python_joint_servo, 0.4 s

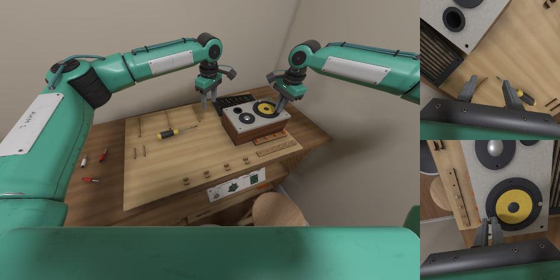R joints 106 50 -104 95 100 -88 -67, 618 -299 157, -1 1 -100, 94 35 -1, 8. L joints 96 13 -89 76 95 -94 -65, 650 2 167, 0 0 -100, -78 63 0, 52. Torso joints 552. Base. Head 0 50. Camera 132 -1 538, 63 0 -77, 0 -100 0
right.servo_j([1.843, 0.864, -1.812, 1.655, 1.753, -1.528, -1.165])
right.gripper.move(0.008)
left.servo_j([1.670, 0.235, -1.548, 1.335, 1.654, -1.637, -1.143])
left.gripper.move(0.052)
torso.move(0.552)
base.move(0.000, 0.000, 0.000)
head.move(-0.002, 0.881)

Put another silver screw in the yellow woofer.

right.servo_j([1.807, 0.768, -1.816, 1.401, 1.748, -1.524, -1.328])
right.gripper.move(0.000)
left.servo_j([1.671, 0.235, -1.548, 1.338, 1.654, -1.637, -1.141])
